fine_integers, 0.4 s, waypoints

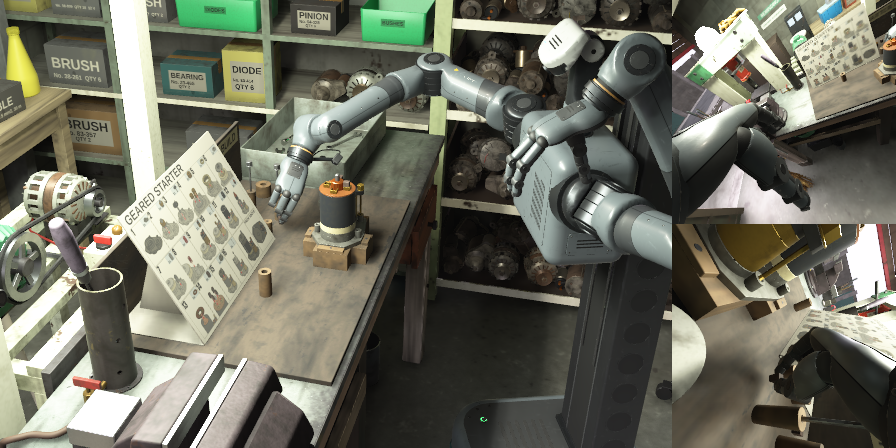R 664 -222 848, 42 -3 -91, 17 98 4, 0, tips 15 36 123, 24 56 125, 6 44 70, -13 40 62. L 250 422 1249, 0 1 -100, -100 0 0, 96, tips 17 13 122, 29 -106 123, 6 -107 125, -18 -107 121. Base. Camera 677 1584 1848, -7 -87 -49, -100 8 -1
66448,-22248,84792,2413,26965,42,0,1542,3584,12330,2425,5559,12465,560,4369,6999,-1323,4043,6155,25029,42168,124881,-22204,22199,125,9600,1692,1267,12195,2906,-10600,12348,560,-10692,12458,-1799,-10700,12100,0,0,0

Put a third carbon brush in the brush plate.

63905,-19249,93242,4339,26736,-628,21,1795,4539,12066,2332,4640,12104,560,4369,6615,-1325,4141,5769,24980,42188,124884,-22203,22199,118,9600,1692,1266,12196,2906,-10599,12349,560,-10691,12459,-1799,-10700,12100,4,0,3
